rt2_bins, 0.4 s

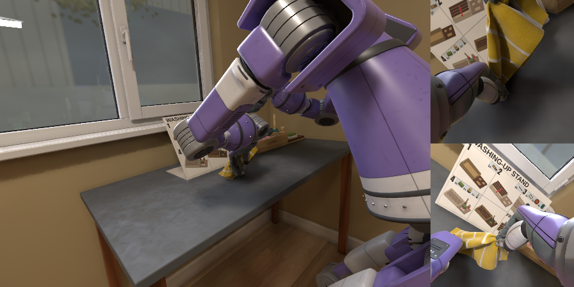R 499 -145 170, 7 0 -100, 100 -1 7, 0, tips 16 35 124, 21 46 124, 5 46 124, -13 47 121. L 439 -55 21, -5 0 -100, -100 -2 5, 0, tips 13 -43 124, 22 -50 125, 4 -51 125, -12 -50 122. Base. Camera -130 547 329, 75 -62 -21, -65 -76 -8

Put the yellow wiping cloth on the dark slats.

0 128 128 128 128 128 128 255 128 128 128 128 128 128 128 128 128 128 128 128 152 128 128 128 128 128 255 130 109 119 126 137 124 128 133 126 128 128 128 128 128 128
